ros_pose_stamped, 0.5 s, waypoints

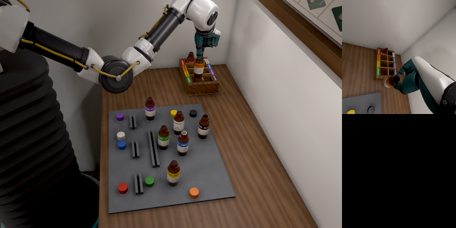R 590 -374 219, 0 1 -100, 92 39 0, 7, tips 15 30 124, 16 60 126, 7 45 63, -10 43 56, -22 41 51. Base. Camera -144 -911 735, 55 50 -67, 70 -72 3
pose: {position: {x: 0.5899, y: -0.3741, z: 0.2187}, orientation: {x: -0.552, y: -0.834, z: -0.005, w: 0.005}}
gripper: {position: 0.0073}
thumb: {thumb_x: 0.0152, thumb_y: 0.0302, thumb_z: 0.1243}
index: {index_x: 0.0160, index_y: 0.0597, index_z: 0.1256}
middle: {middle_x: 0.0067, middle_y: 0.0452, middle_z: 0.0627}
ring: {ring_x: -0.0104, ring_y: 0.0433, ring_z: 0.0558}
little: {little_x: -0.0220, little_y: 0.0415, little_z: 0.0509}
base: {forward: 0.0000, left: 0.0000, turn_left: 0.000}

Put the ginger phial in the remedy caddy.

pose: {position: {x: 0.6927, y: -0.2597, z: 0.1862}, orientation: {x: -0.649, y: -0.761, z: -0.006, w: 0.005}}
gripper: {position: 0.0000}
thumb: {thumb_x: 0.0162, thumb_y: 0.0428, thumb_z: 0.1210}
index: {index_x: 0.0177, index_y: 0.0476, index_z: 0.1219}
middle: {middle_x: 0.0066, middle_y: 0.0452, middle_z: 0.0626}
ring: {ring_x: -0.0102, ring_y: 0.0428, ring_z: 0.0558}
little: {little_x: -0.0216, little_y: 0.0415, little_z: 0.0511}
base: {forward: 0.0002, left: 0.0001, turn_left: 0.000}
